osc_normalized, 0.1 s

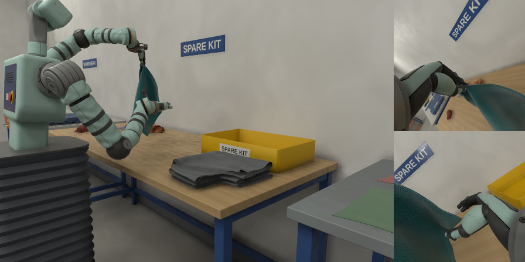R 595 -16 240, 45 88 -12, 89 -46 0, 58, tips 13 4 105, 18 74 105, 4 74 105. L 553 78 453, 32 27 -91, -69 -59 -42, 0, tips 13 -36 104, 18 -41 105, 4 -40 106. Base. Camera -262 -1256 349, 66 74 -16, 75 -67 0

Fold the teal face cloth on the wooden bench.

[0.006, 0.014, -0.005, 0.000, 0.000, 0.000, -0.43, 0.000, 0.000, 0.000, 0.000, 0.000, 0.000, 0.000, 0.000, 0.000, 0.000, 0.000, 0.000, 0.000, 0.000, 0.000, 1.00, 0.000, 0.000, 0.000, 0.000, 0.000, 0.000, 0.000, 0.000, 0.000, 0.000, 0.000, 0.000]
